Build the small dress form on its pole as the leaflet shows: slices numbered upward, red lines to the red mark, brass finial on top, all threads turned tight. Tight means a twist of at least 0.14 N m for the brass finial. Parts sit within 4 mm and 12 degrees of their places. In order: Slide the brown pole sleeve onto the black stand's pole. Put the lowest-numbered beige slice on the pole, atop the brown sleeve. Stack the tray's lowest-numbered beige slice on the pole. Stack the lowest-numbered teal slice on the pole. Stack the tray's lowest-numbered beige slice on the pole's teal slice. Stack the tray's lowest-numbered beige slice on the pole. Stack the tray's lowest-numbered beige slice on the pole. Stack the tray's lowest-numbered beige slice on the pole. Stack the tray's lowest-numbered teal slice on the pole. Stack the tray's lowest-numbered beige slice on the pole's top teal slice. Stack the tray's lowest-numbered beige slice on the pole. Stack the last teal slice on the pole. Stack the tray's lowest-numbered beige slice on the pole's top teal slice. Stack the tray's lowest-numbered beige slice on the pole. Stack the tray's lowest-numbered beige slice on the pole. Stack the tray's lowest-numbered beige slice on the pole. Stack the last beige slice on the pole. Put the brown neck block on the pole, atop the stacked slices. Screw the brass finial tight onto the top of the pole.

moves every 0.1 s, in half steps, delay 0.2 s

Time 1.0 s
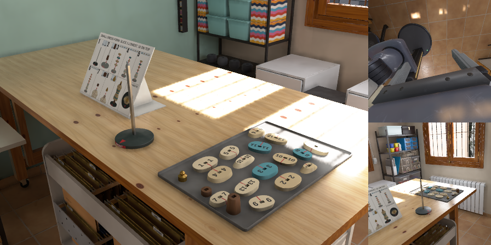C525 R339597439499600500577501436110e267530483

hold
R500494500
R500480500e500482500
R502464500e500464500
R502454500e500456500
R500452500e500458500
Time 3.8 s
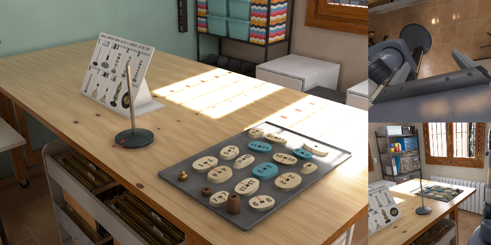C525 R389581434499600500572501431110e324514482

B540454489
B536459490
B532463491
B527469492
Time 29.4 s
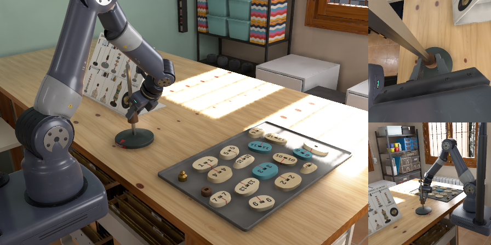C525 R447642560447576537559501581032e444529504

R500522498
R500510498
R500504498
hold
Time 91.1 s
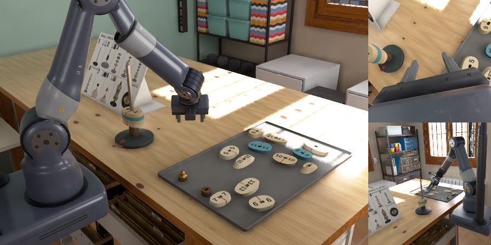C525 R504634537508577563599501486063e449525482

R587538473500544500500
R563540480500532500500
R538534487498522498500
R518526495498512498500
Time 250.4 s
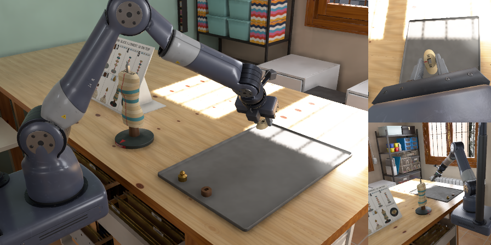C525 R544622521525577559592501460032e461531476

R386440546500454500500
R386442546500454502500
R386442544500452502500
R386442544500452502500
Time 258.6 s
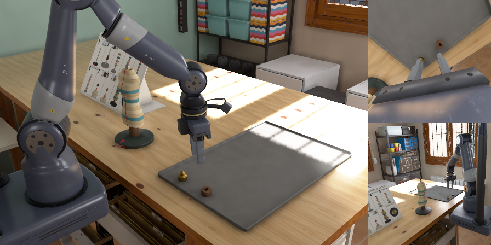C525 R504640479503600501517501401040e445522471

R506528488498514502500
R502516496
R500510498500502500500
R500502500500502500500
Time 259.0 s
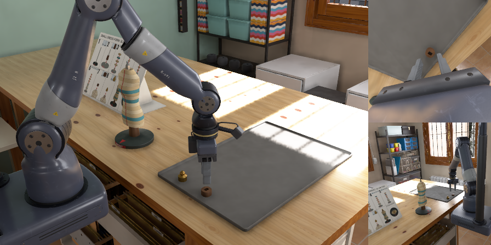C525 R507649474499600500501500400040e452525470

R498500500
hold
hold
hold
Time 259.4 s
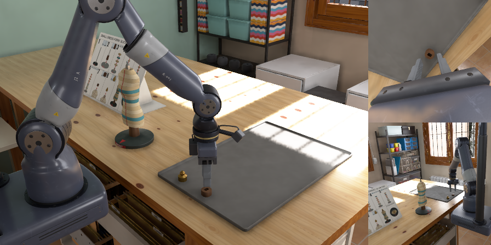C525 R507649474499600500500500400040e453525470

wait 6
R498516500
R498534500
R500540500
R500536500
R498526500
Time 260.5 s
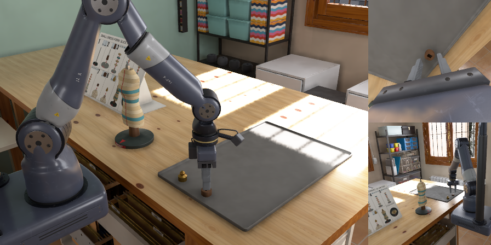C525 R507654474499600500500500400040e457528471

R498516500500500500481
hold
hold
hold
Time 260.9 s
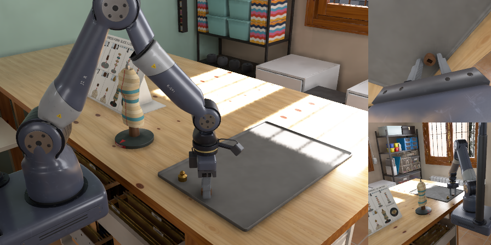C525 R507659474499600500500500400034e460530471

hold
R500488500
R500474500500500500490
R498462500
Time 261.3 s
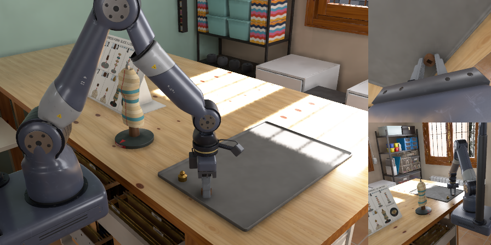C525 R507658474499600500500500400028e459530471

R496454504500498500500
R485444524500490500500
R470436547500478500500
R456428569500468500500
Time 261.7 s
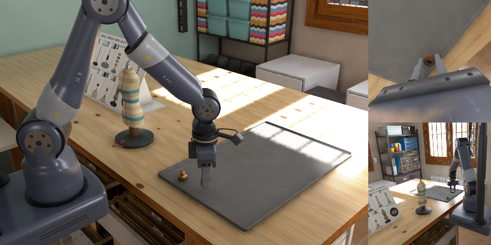C525 R506648476499600500504500400028e451525471

R445422582500460502500
R443420588500452502500
R441420590502448502500
R441422588502446502500
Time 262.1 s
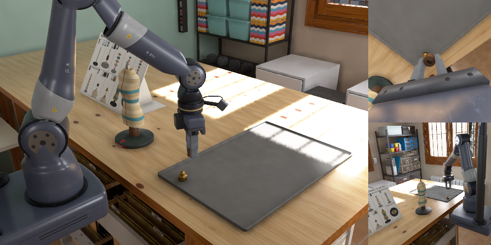C525 R495632493499600499533499406028e434518475

R441422588502444500500
R441424588502442500500
R439422590500440502500
R439422588500440502500
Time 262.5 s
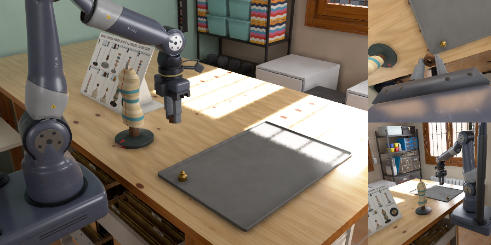C525 R482614513500600499569499427028e419514475

R439424588502442502500
R435426590502444502500
R433430590500446502500
R431434592500448502500
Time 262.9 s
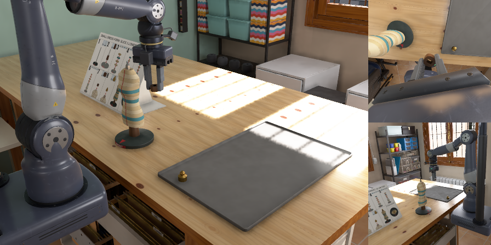C525 R467596535500600499595500468028e413514474

R431442594500452502500
R441460582502464502500
R452476566502474502500
R466490549502482500500
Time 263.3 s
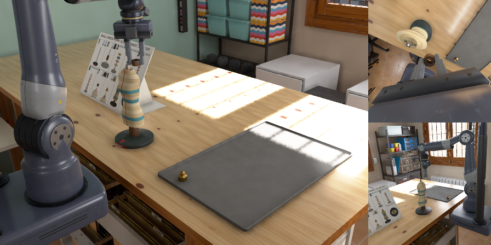C525 R454586551500600499600500497028e413514479

R477500533500488500500
R487504518
R496504508
R500502502502498500500
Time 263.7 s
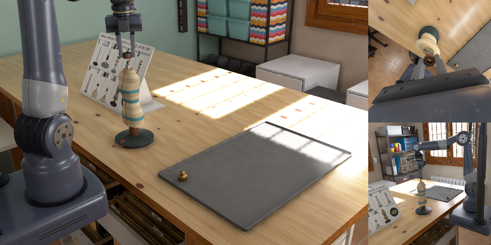C525 R448585560500600499600500507028e414515483

R500500498
hold
hold
hold
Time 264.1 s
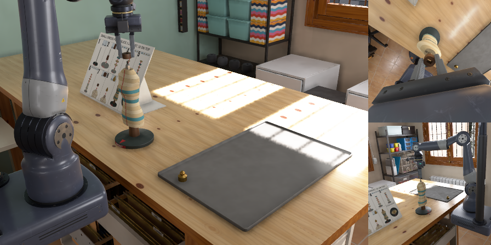C525 R448585560500600499600500508028e414515483

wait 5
R502498496
hold
hold
R500500498
hold
R500504498
R498508498
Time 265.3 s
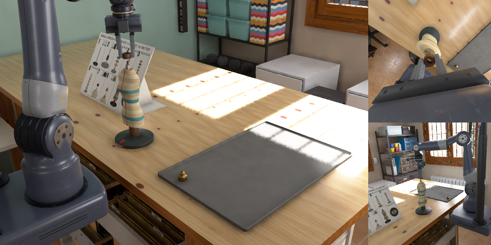C525 R448585560500600499600500508028e414515483

R498510498
R500510498
R502512498
R502510498
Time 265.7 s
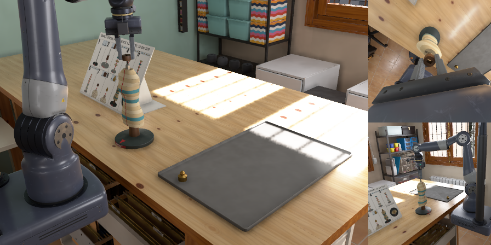C525 R448587560500600499600500508028e414515483

R500510498
R500510498
R500510498
R500510496
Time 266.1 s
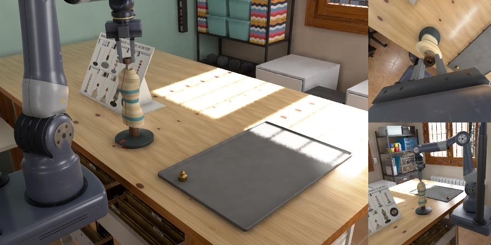C525 R448590560500600499600500508028e414515484

R500510496
R500510498
R500510498
R500510498
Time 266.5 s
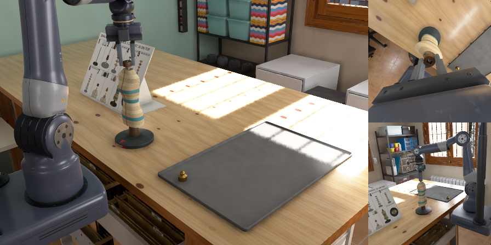C525 R448592559500600499600500508028e414515484

R500508498
R500504498
hold
hold
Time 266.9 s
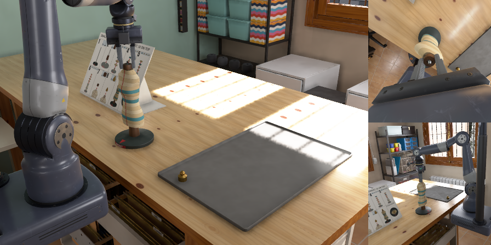C525 R448594559500600499600500508028e415515484

R500498498500500500515
hold
hold
hold
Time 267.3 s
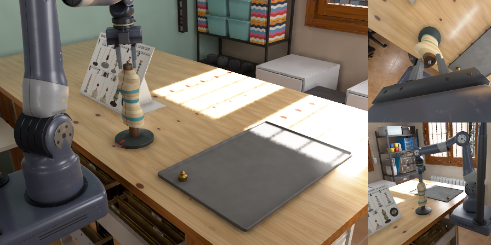C525 R448594559500600499600500508043e415515484

hold
R502490498
R502476498
R500462498
R502452496
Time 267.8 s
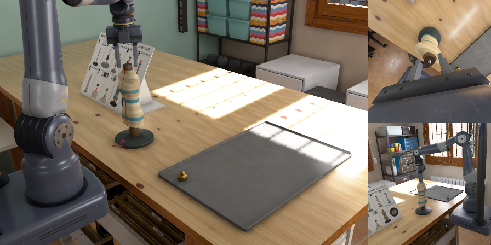C525 R448592560500600499600500508043e414515484

R515456472
R532468447500500500496
R549504424500502500500
R559546412
